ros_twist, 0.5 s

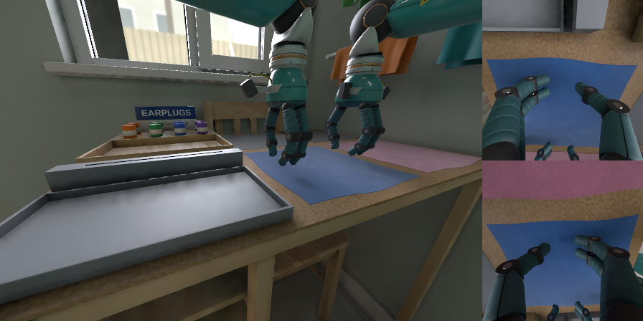R 447 -382 33, 0 0 -100, -100 0 0, 37, tips 0 -28 146, 12 26 146, -12 26 146. L 446 -204 32, -1 0 -100, 100 0 -1, 38, tips 0 28 146, 12 -27 146, -12 -27 147. Base. Head -19 19. Camera 178 -30 123, 90 -31 -32, -32 -95 0

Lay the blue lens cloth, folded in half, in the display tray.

right_twist: {linear: {x: -0.002, y: -0.001, z: -0.029}, angular: {x: 0.00, y: 0.00, z: 0.00}}
right_gripper: {position: 0.037}
right_thumb: {thumb_x: 0.000, thumb_y: 0.000, thumb_z: 0.000}
right_index: {index_x: 0.000, index_y: 0.000, index_z: 0.000}
right_middle: {middle_x: 0.000, middle_y: 0.000, middle_z: 0.000}
left_twist: {linear: {x: -0.001, y: 0.001, z: -0.026}, angular: {x: 0.00, y: 0.00, z: 0.00}}
left_gripper: {position: 0.038}
left_thumb: {thumb_x: 0.000, thumb_y: 0.000, thumb_z: 0.000}
left_index: {index_x: 0.000, index_y: 0.000, index_z: 0.000}
left_middle: {middle_x: 0.000, middle_y: 0.000, middle_z: 0.000}
cmd_vel: {linear: {x: 0.000, y: 0.000}, angular: {z: 0.000}}
head: {pan: 0.00, tilt: 0.00}
